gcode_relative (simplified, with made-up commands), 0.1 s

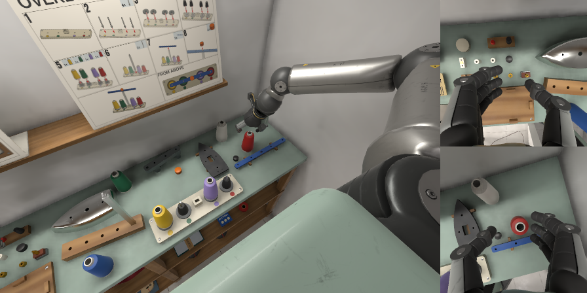R 547 -457 153, 41 -9 -91, -20 -98 1, 61, tips 0 -40 145, 23 38 146, 0 38 147, -23 38 147. L 561 439 151, 29 -4 -95, -14 -99 0, 39, tips 0 29 145, 23 -28 146, 0 -28 146, -23 -28 147. Base. Camera 119 -41 753, 53 -34 -78, -54 -84 0

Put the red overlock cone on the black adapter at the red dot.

T1 G91 G1 X1.5 Y-4.2 Z-1.6 A0.0 B0.0 C0.0 S60.3
T2 G91 G1 X0.0 Y0.0 Z0.0 A0.0 B0.0 C0.0 S40.1
